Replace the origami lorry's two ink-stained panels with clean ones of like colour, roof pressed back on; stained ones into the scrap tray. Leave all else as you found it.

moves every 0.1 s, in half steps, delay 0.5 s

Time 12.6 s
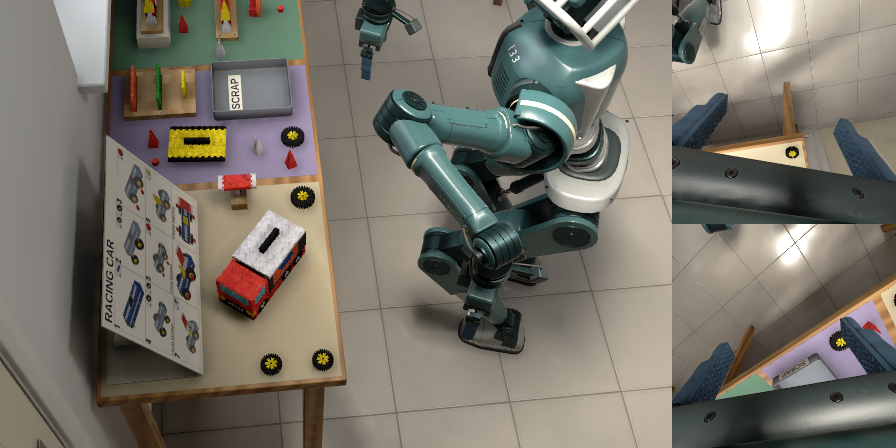C558 R534865588500600500469500405110e571821652 L576858432500600501468500405110e540805498

hold
R498500501501496504500
R496500501504490512500
R496500501504484519500
R496498501505480524500
R494498502506480525500
R493498500504480526500
R492500499503478528500
R494498499503478528500
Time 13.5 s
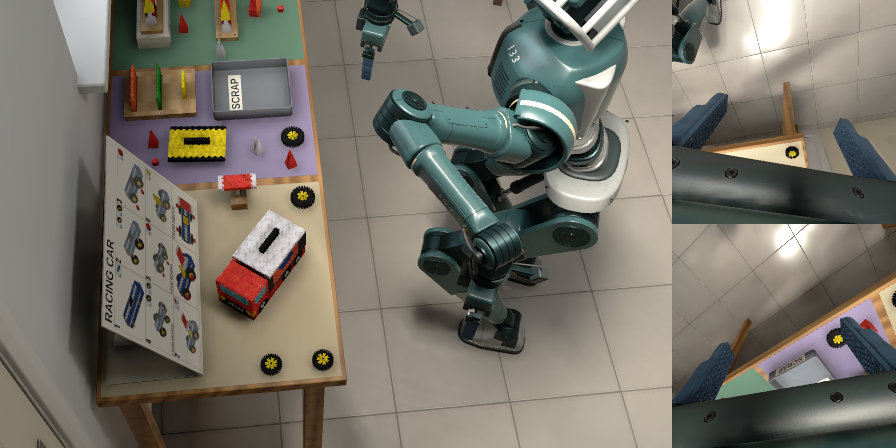C558 R533865588494600502474500404110e572821653 L576858432500600501468500405110e540805498

R494498499500480524500
R494498499501484522500
R496498498501488514500
R499498498
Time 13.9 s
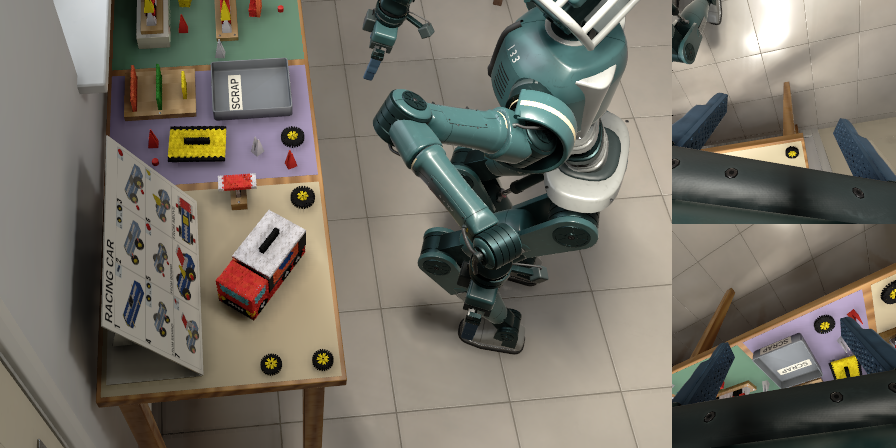C558 R532864588475597503489500401110e573819656 L576858432500600501468500405110e540805498

hold
hold
hold
B503503504
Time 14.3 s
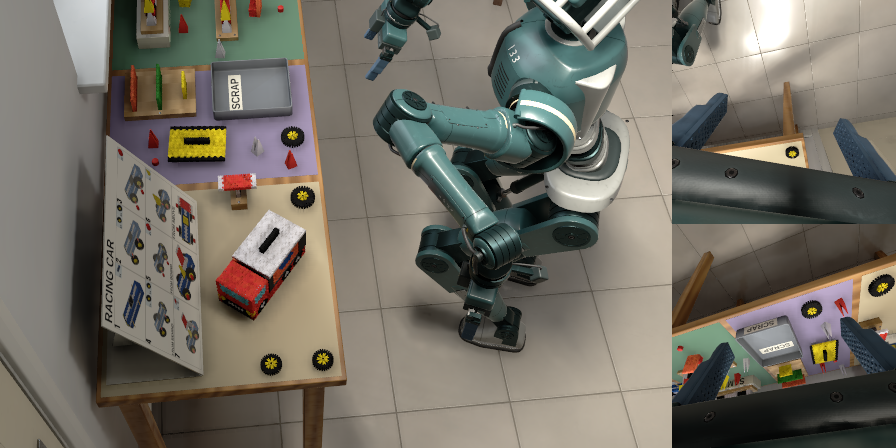C558 R531864588459591499502500400110e576819660 L576858432500600501468500405110e540805498

B509508511
B516514518
B522519525
B527523531
B530527536
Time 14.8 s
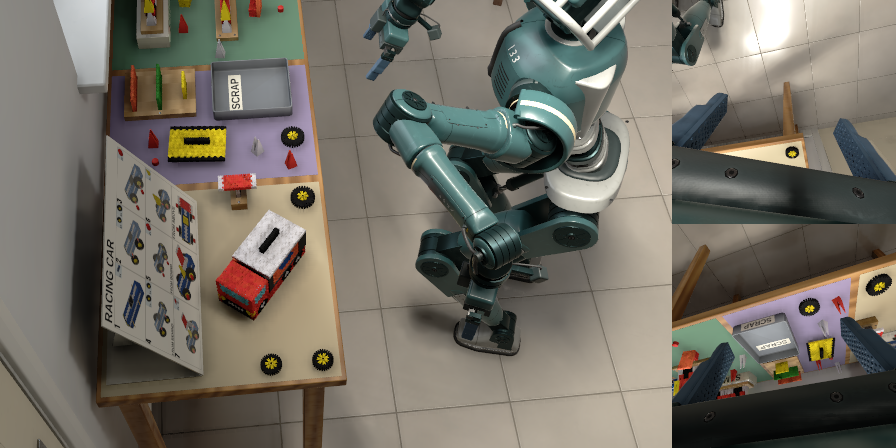C558 R531864587458591498504500400110e576819661 L576858432500600501468500405110e540805498

B534532541
B538535545
B540537548
B542539551
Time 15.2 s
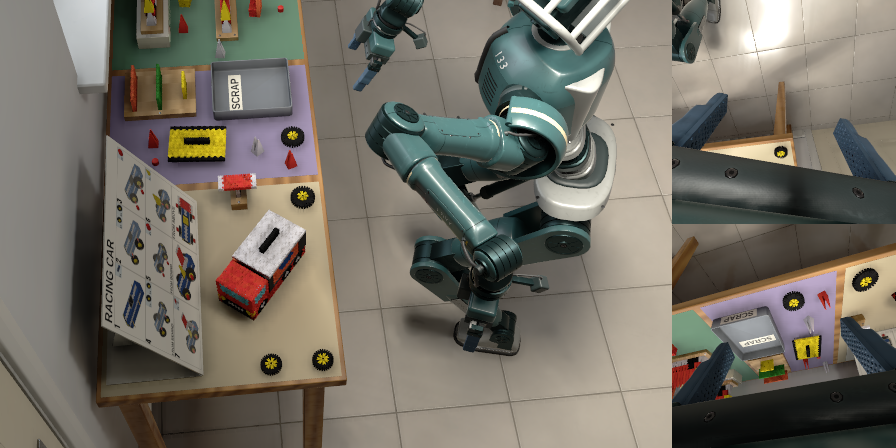C558 R521864577458591496510500400110e564819654 L575858425500600500474500404110e536805490

B542540552
B543540552
B542539550
B540537548
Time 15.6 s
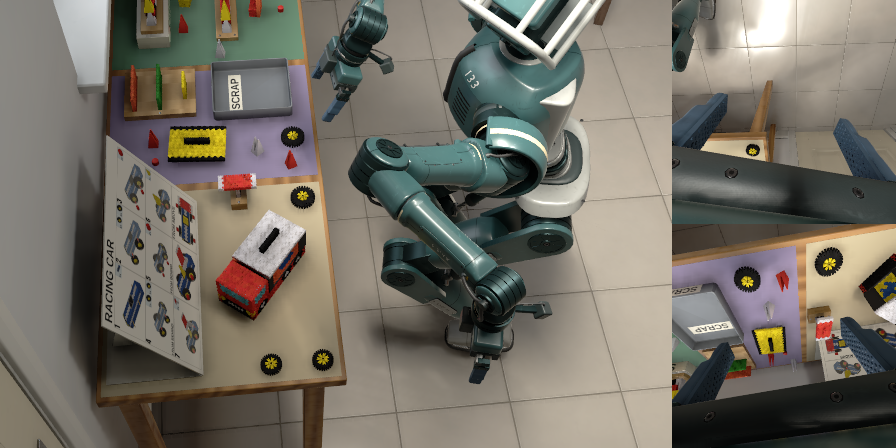C558 R502864554459591491522500402110e537819637 L575858410500600501486500401110e529805471

B537535545
B535532542
B531528537
B526523531
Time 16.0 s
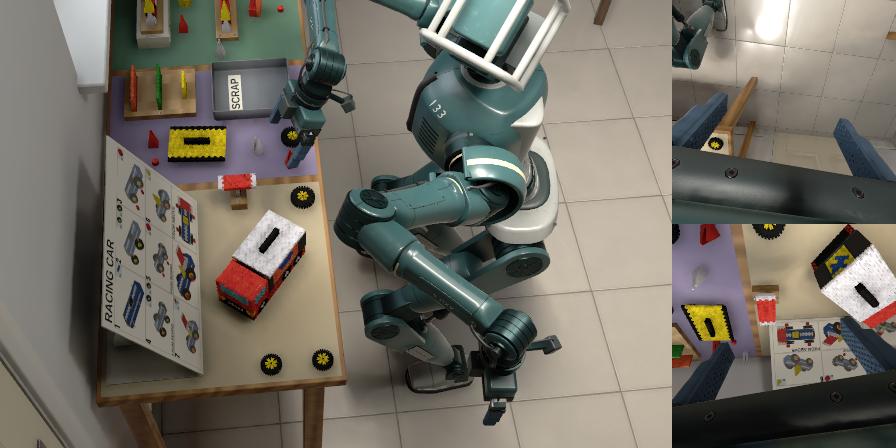C558 R483864523461591485537500407110e506819610 L577858391500600500501500400110e523805445

B521519525
B516514518
B509508511
hold
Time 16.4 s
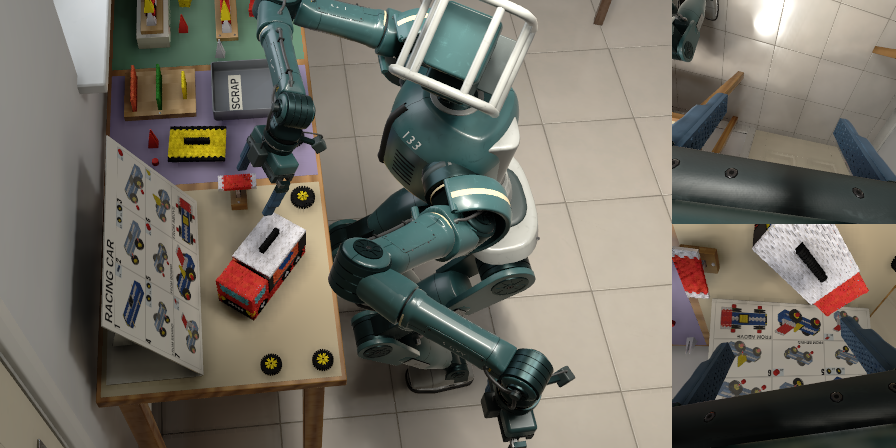C558 R471864494463591480548500412110e481819583 L582858375500600501514501401110e520805421

hold
hold
hold
hold
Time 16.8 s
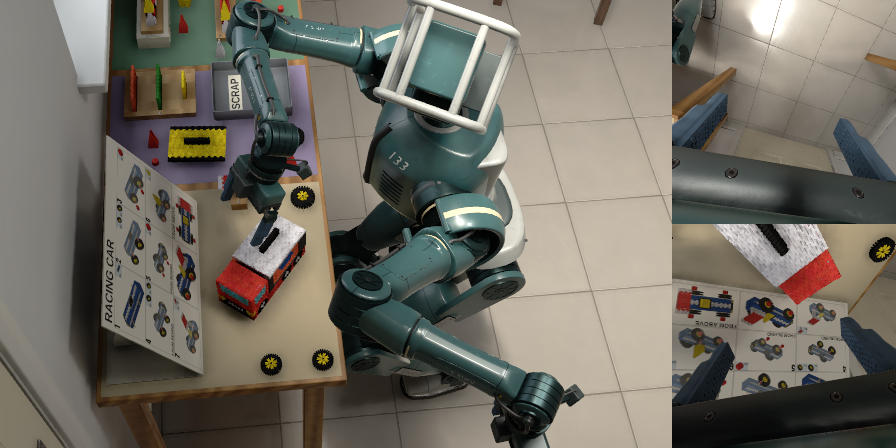C558 R466864478465591477554500416110e469819566 L584858368500600501521501402110e521805407

hold
R510510503505492494460 L499492508502496499460
R520522507509484486460 L497480520502492496460
R527530513513478481460 L494462539503484490460
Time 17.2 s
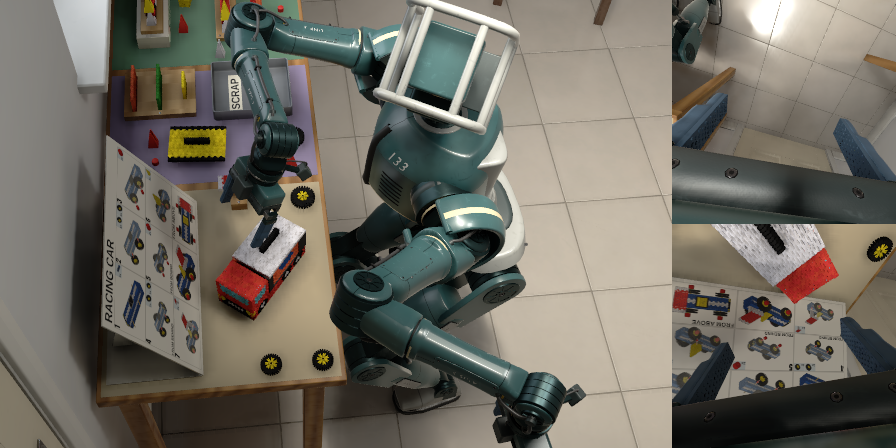C558 R467864478465591477554500416110e468819564 L585858368500600500521500402110e521805406

R528532514516474481460 L492446557507478485460
R531532515516472481460 L490436571508470484460
R532534514519472481461 L489432577510466483460
R531532515520474483500 L489432577509466481460
R529532516520474483500 L490434574509466481500e475502533
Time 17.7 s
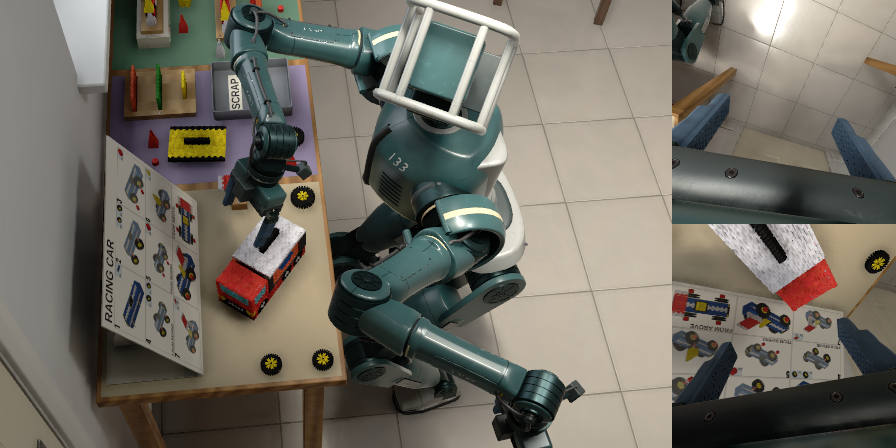C558 R469866479470593478559500419099e467821564 L585856370501600501524501403101e520805407

R526528516519476486500 L491436573507464480500e478492541
R522524514516480488500 L492438570507464480500e481498531
R513514508510488493500 L491442566507466480500
L490446564506466481500
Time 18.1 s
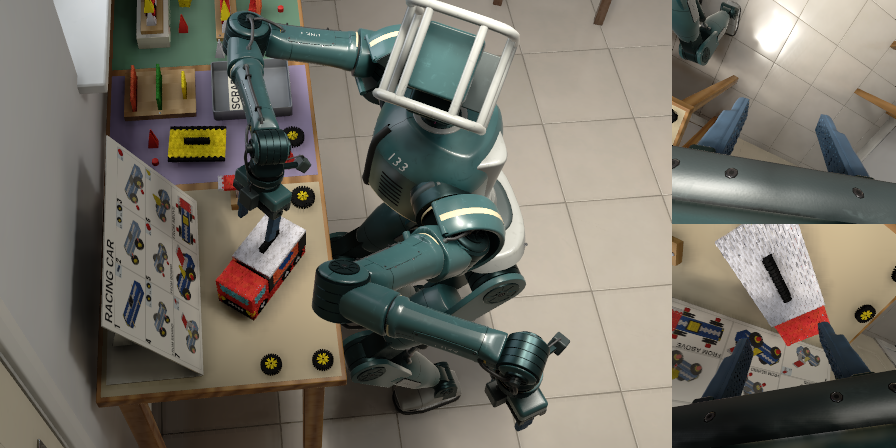C558 R475873482487598486574500432063e466826563 L583843383511599507543502410065e512807413

L490450561505466479500
R500500500 L489452560504464478500
L490456554504464478500
L490458551503466480500
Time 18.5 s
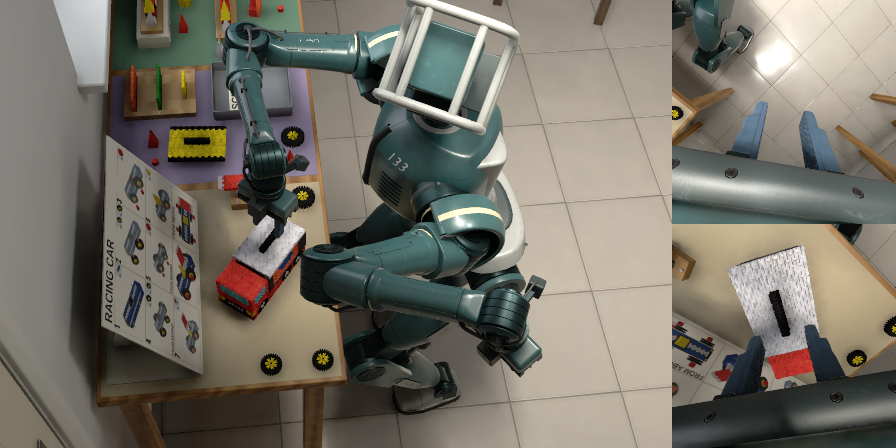C558 R480879485499600498584500446042e466829560 L581830399523596516564498423034e507807420

L489460550502466479500
L488464548502466479500e498514494
L486466545502466479500
L486468542501466477500
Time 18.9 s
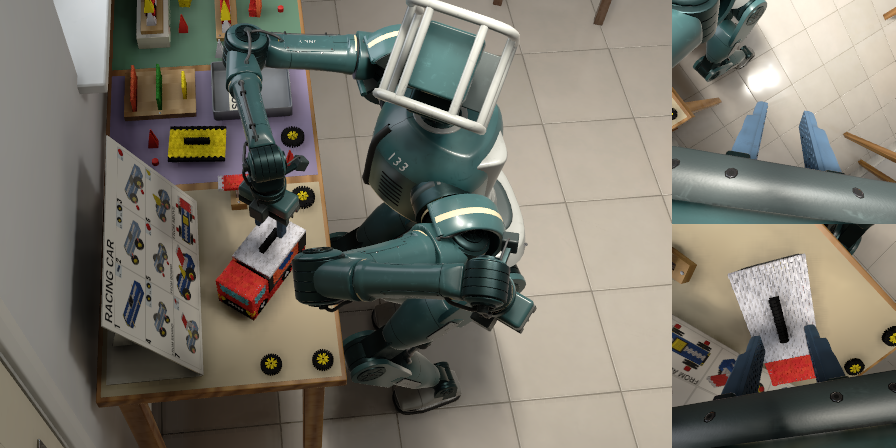C558 R481879485500600500585500448042e466829560 L578818413532591527582487444034e505813420

L485472538499466478500
L484476536499466478500
L482478533499466478500
L480480530498468477500
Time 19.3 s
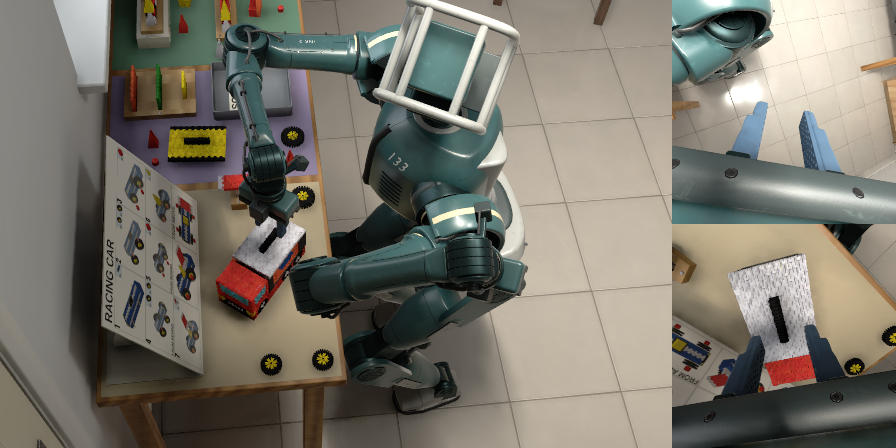C558 R481879485500600500585500448042e466829560 L576810422538586535590476463034e504815419

L477484526498468477500
L476486525498466477500
L475490520497466480500
L473492517496466478500
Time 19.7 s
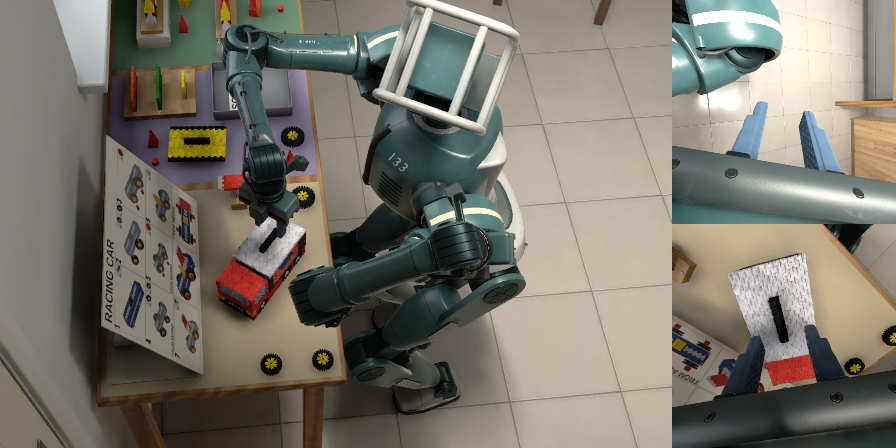C558 R481879485500600500585500448042e466829560 L573804431541579545591461486034e505819416

L469496515496466478500
L467498512496468478500
L463502507495466479500
L459506505495466479500
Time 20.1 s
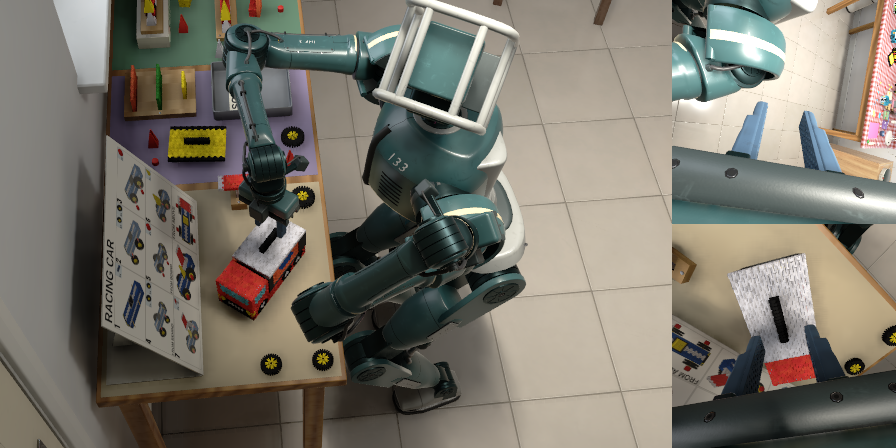C558 R481879485500600500585500448042e466829560 L568800437542572555582444511034e507825409

L458510503496468481500e543536454
L457512502494468482500e592540418
L453516497494468482500e643532398
L451520494494468482500e652520414
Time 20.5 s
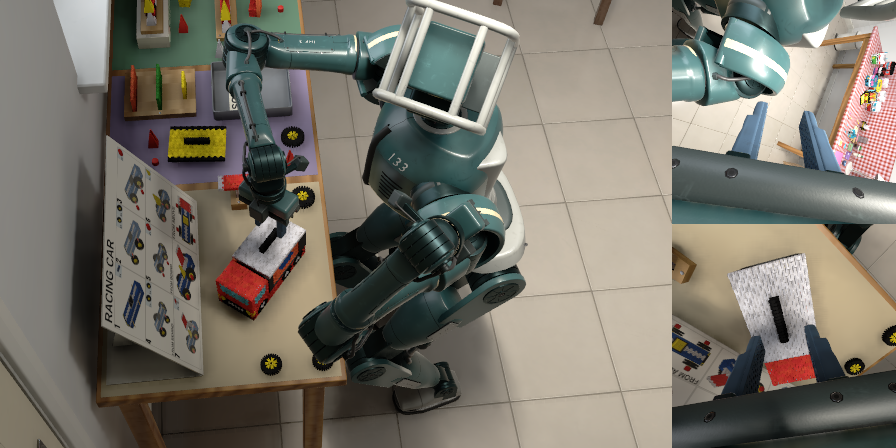C558 R481879485500600500585500448042e466829560 L562799440540568562569434529034e510830405

L444524491494468482500e628510444
L437528492494466482500e589504470
L431534491494464482500e557510483
L429538490493466483500e530512493
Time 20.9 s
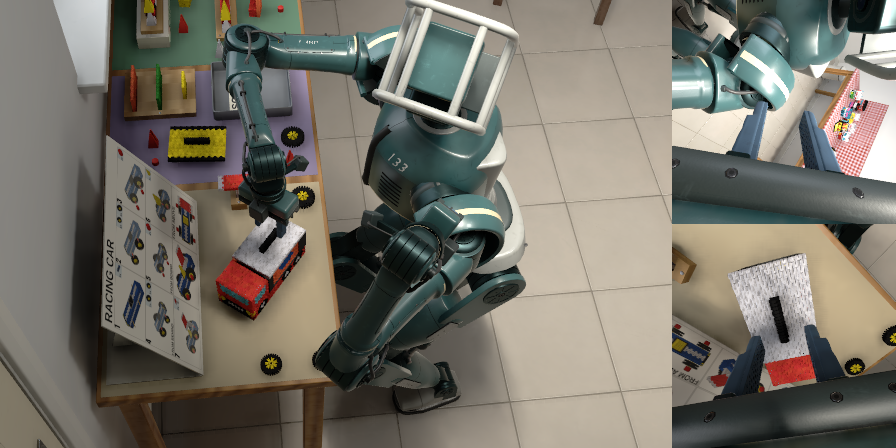C558 R481879485500600500585500448042e466830560 L554801441534565568550427546034e520838394

L426542490491466481500e515512497
L420546492491464481500e509512499
L418552493491464481500e509508499
L415558495489466481500e500508500
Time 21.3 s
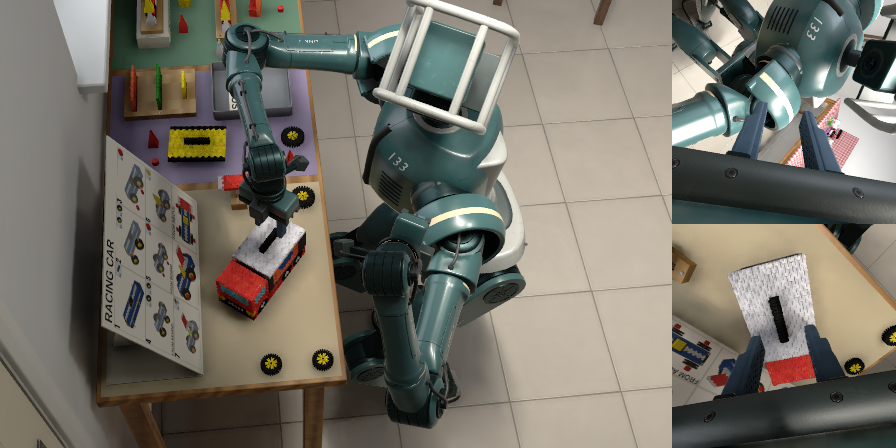C558 R481879485500600500585500448042e466829560 L542806439527564572527423559034e546840381

L413562499487468479500e491510501
L411566503487468479500e479514505
L413570509487468479500
L415576515486470478500
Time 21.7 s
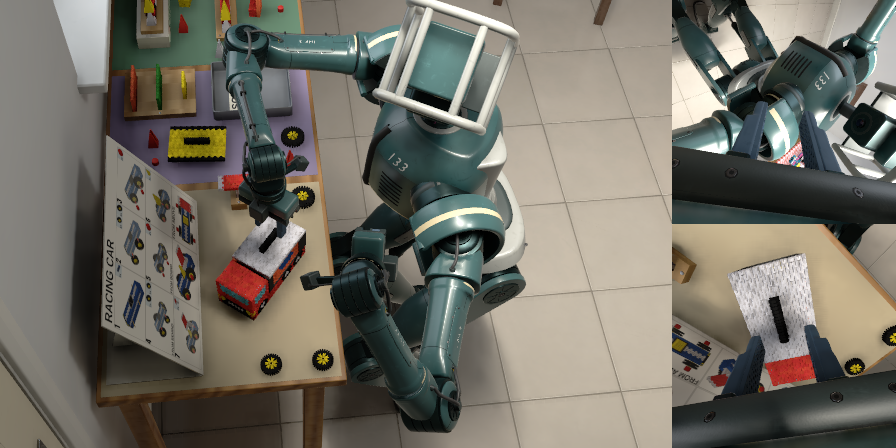C558 R481879485500600500585500448042e466830560 L526814437517565574500425566034e551843380

L416580521487472475500
L420580526486472473500
L426582531483474473500
L433582537483476473500
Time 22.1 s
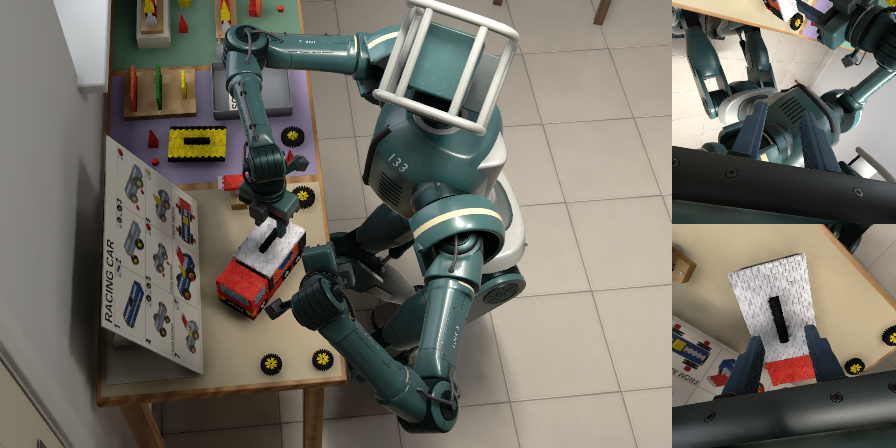C558 R481879485500600500585500448042e466829560 L508827437510569572473433569034e549846380

L437584543483478473500
L441584545484480472500
L447582549483480470500
L452582553482482469500
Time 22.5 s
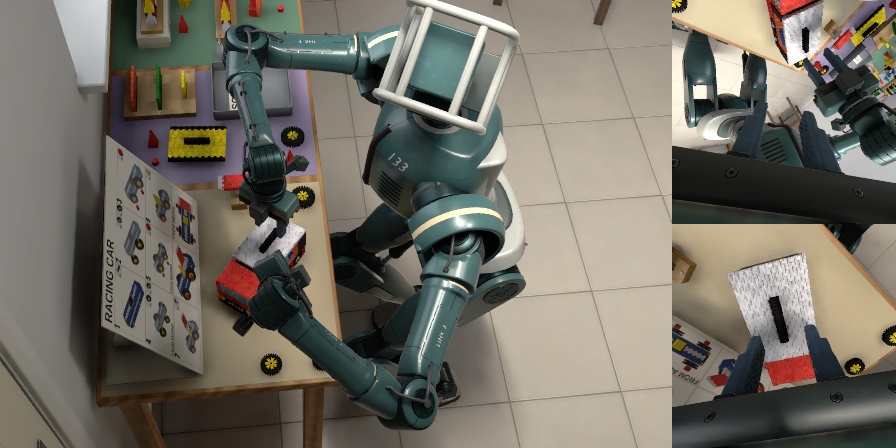C558 R481879485500600500585500448042e466829560 L490844441509574566447447566034e540849383

L459576552482484471500
L467570549484486475500
L477552536489490481500
L486534525492494486500
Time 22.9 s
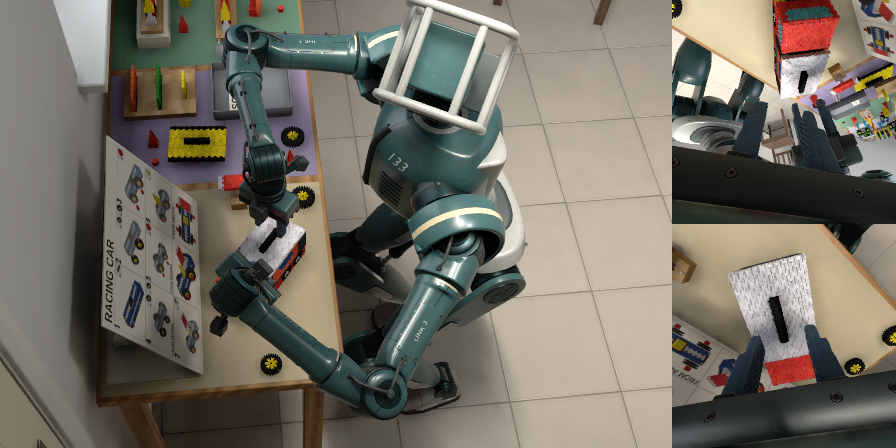C558 R481879485500600500585500448042e466829560 L475864451516580558426471561034e525854392

L492516513495496494500
L496506505
hold
hold
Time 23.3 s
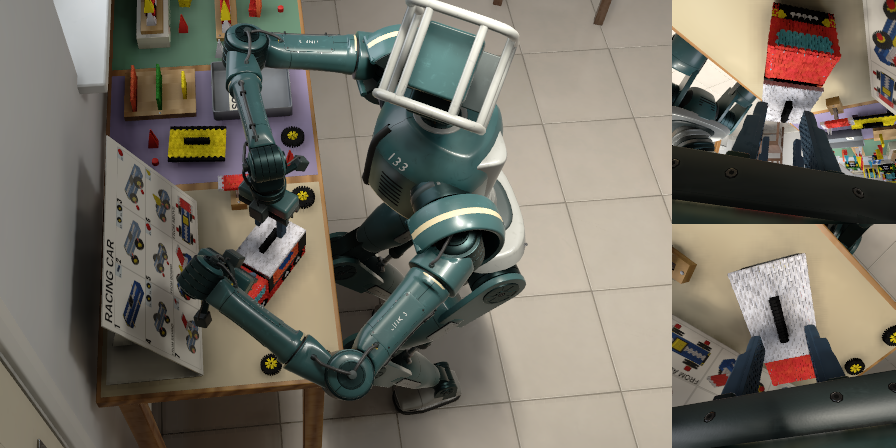C558 R481879485500600500585500448042e466829560 L468878461526582551417492555034e516857399

L502508506
R500502500 L502520513500502500500
R498510501 L503534520500504500500
R497520502 L503540525
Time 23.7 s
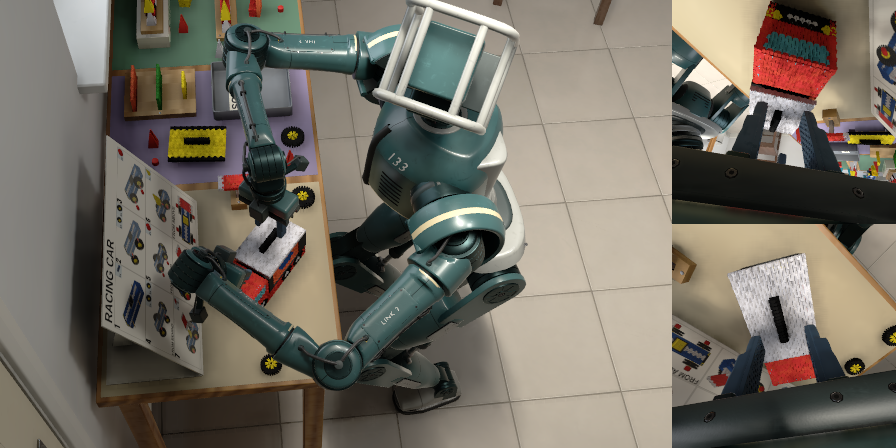C558 R481879485500600500585500448042e466829560 L466883464530582549415500552034e512858403

R495534504 L504536519500502500500
R495544504 L502528513
R497546502 L500522507
R498542501503500500467 L500520503
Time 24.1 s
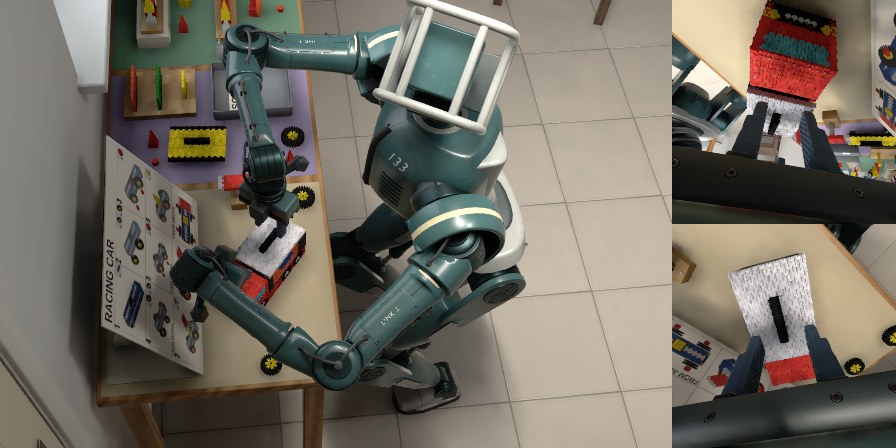C558 R481880485500600500585500448042e466829560 L466885466530582548415500553034e512859403

R500532500 L502516499
R502522499500500500500 L502514499
R500510500e500500503
Re500496503 L502512499
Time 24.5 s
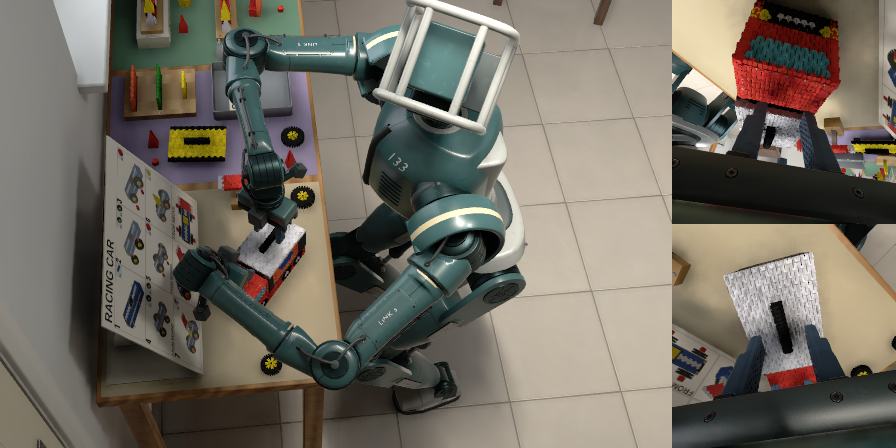C558 R480887486500600500585500448042e465833560 L466892470531582548416500554034e512862405

hold
hold
R500500500500500500496
hold
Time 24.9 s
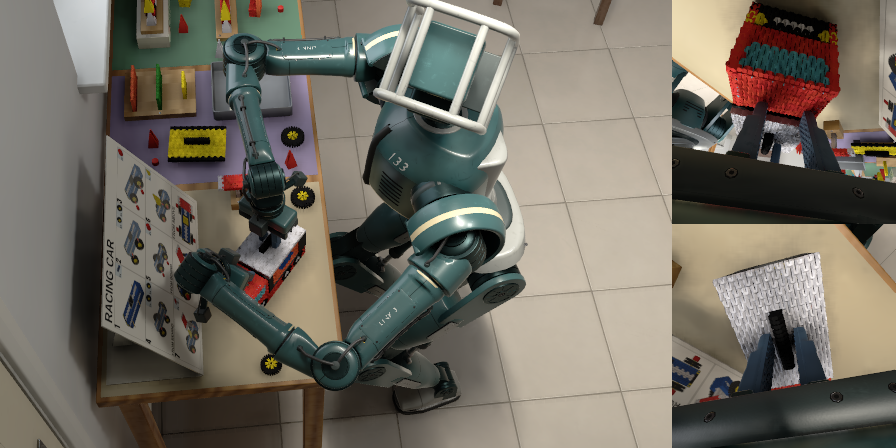C558 R480893486500600500585500448017e465837560 L466894470530582549416499554034e512864405

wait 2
R499492498
R499482498
R499468498
R496458501500498500500
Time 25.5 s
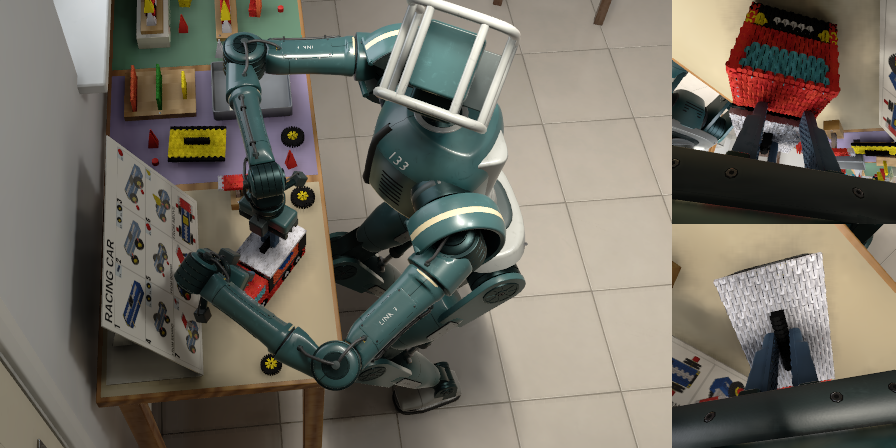C558 R480893486500600500585500448013e465836560 L466894470531582549416499554034e513863405

R486456508500490500500
R473460514500482500500
R458476523500474500500
R448492528500468500500
R444502531502464499500
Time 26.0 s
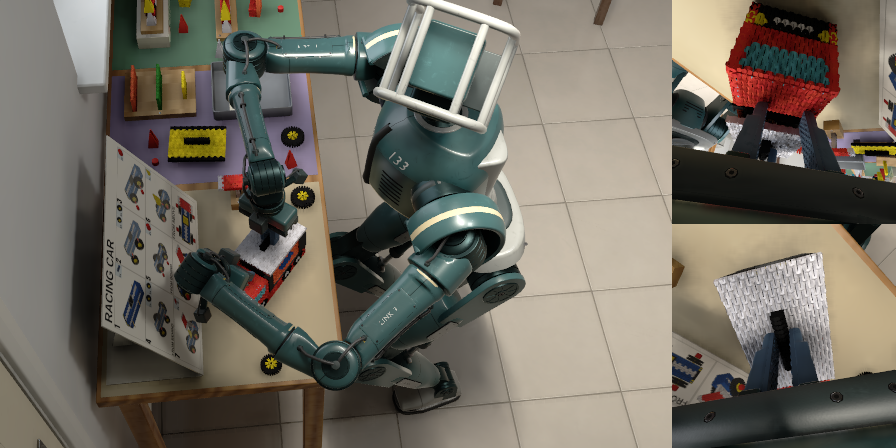C558 R480890486500600500585500448013e465835560 L466894470531582549416499554034e513863405

R442502530502462499500
R442502530500462500500
R444502531498464501500
R445506530500464500500
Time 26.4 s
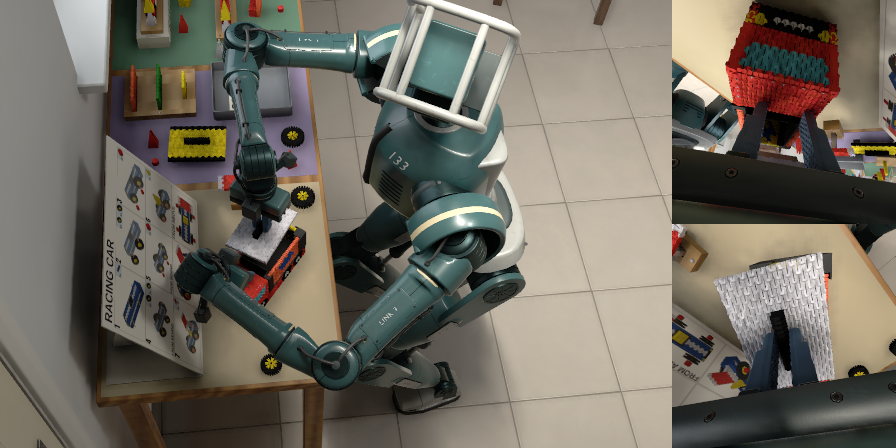C558 R475882489500600500591500458013e465832564 L466894470530582549416499554034e513863405

R447512529501464502500e502504523
R458536523501472502500e501512519
R472560516500482500500
R485576506500492500500
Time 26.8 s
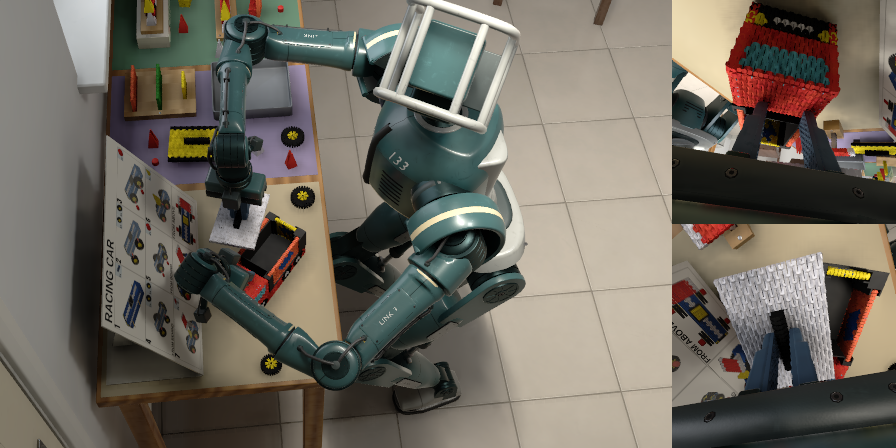C558 R463882495500600500599500484013e465833571 L466894470531582549416499554034e513863405

R494582502
R500582500
R500578500
R499562498
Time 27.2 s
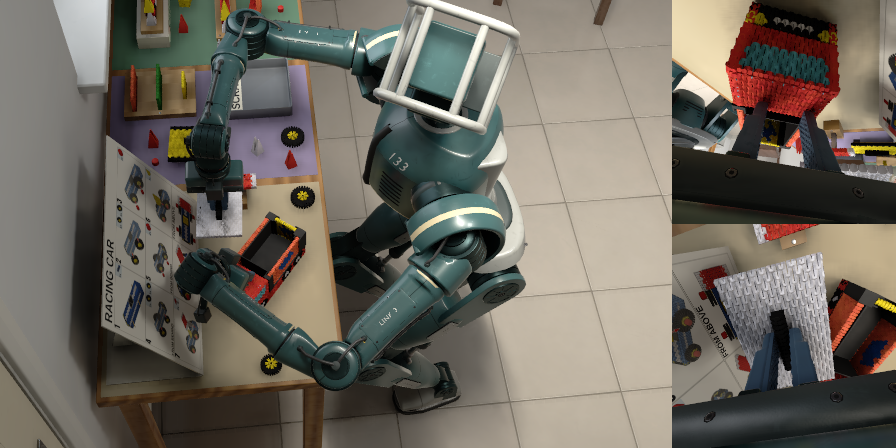C558 R452885501500600500600500508013e465835576 L466894470530582549416499554034e512864405

R500544500e500514497
R500528500
R500520500
R499512498
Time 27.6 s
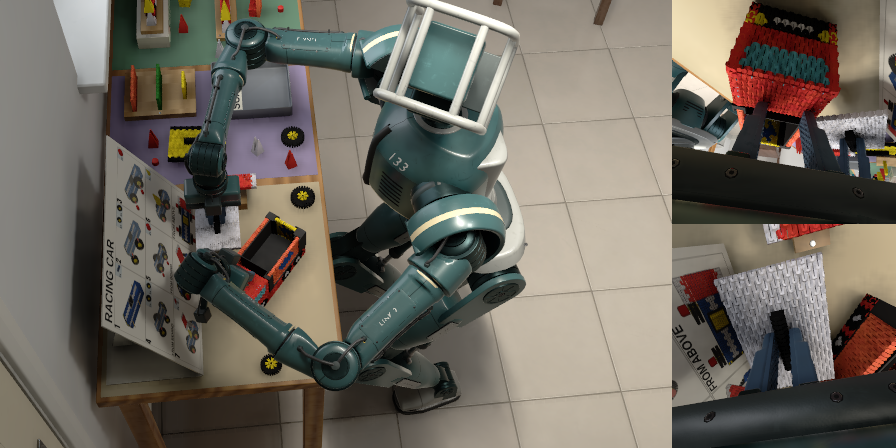C558 R451902502500600500599500512013e465844576 L466894470531582549416499554034e512864405

hold
hold
R500502500500500500490
R500500500500500500512
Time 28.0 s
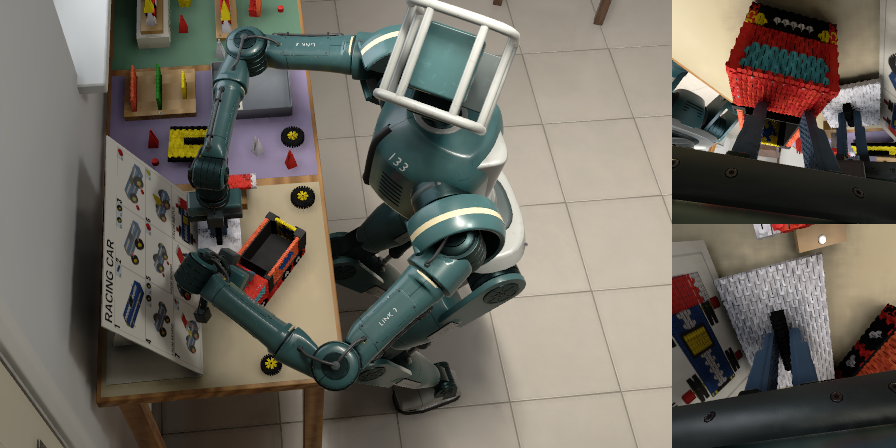C558 R451912502500600500599500512013e465848576 L466894470531582549416499554034e512864405

hold
hold
hold
R497498500
R497486500
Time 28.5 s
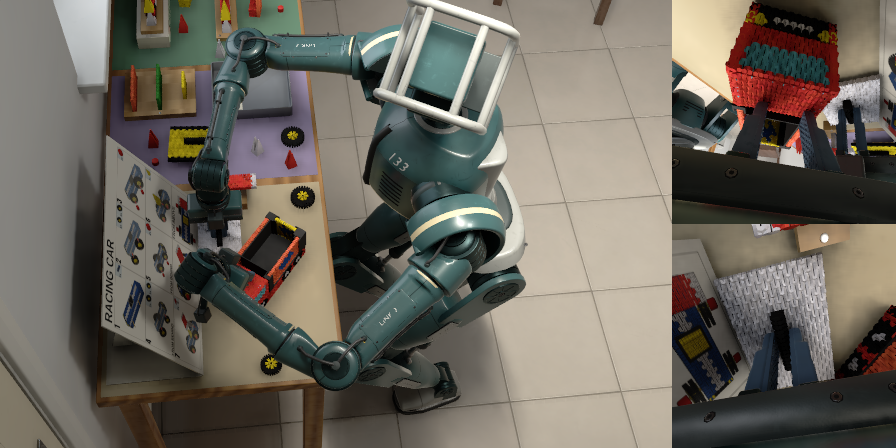C558 R451913502500600500599500512013e465849576 L466894470530582549416499554034e512864405

R499468498500500500509
R500444500
R503424498
R518418487502510499500
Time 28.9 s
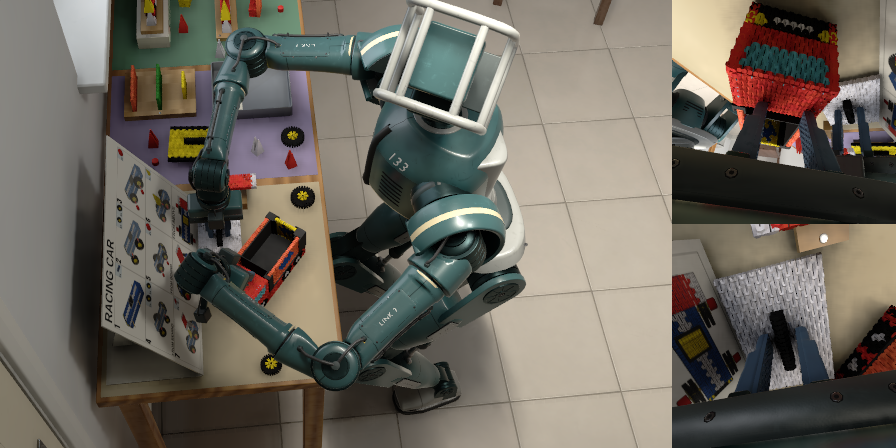C558 R451913502500600500599500512025e465849576 L466894470531582549416499554034e512864405

R537428476502520499500
R552452467500528500500e498472474
R562474460500532500500e499478464
R567488456499534498500e499488461
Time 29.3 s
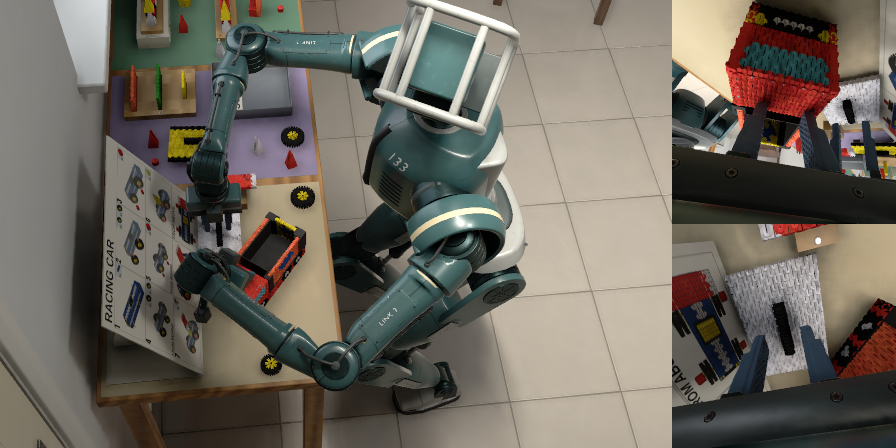C558 R451902502499600500599501512034e465844576 L466894470531582549416499554034e512864405

R569492455499536498500e500494456
R567494456500538500500e501492454
R565496457500536500500
R567496456499536498500
